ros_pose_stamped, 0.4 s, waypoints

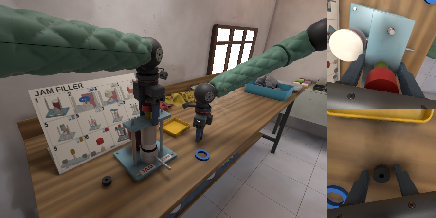R 688 -240 18, 0 0 -100, 40 -92 0, 47. L 726 18 183, 0 0 -100, -100 0 0, 58. Base. Camera 330 309 443, 68 -61 -42, -66 -75 2
right_pose: {position: {x: 0.6878, y: -0.2399, z: 0.0175}, orientation: {x: 0.979, y: 0.204, z: -0.001, w: 0.001}}
right_gripper: {position: 0.0469}
left_pose: {position: {x: 0.7260, y: 0.0182, z: 0.1835}, orientation: {x: 0.707, y: -0.707, z: -0.002, w: 0.000}}
left_gripper: {position: 0.0578}
base: {forward: 0.0000, left: 0.0000, turn_left: 0.000}

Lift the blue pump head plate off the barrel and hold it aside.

right_pose: {position: {x: 0.6878, y: -0.2399, z: 0.0275}, orientation: {x: 0.979, y: 0.205, z: 0.000, w: 0.001}}
right_gripper: {position: 0.0500}
left_pose: {position: {x: 0.7273, y: 0.0197, z: 0.1935}, orientation: {x: 0.707, y: -0.707, z: -0.002, w: 0.000}}
left_gripper: {position: 0.0478}
base: {forward: 0.0000, left: 0.0001, turn_left: 0.001}
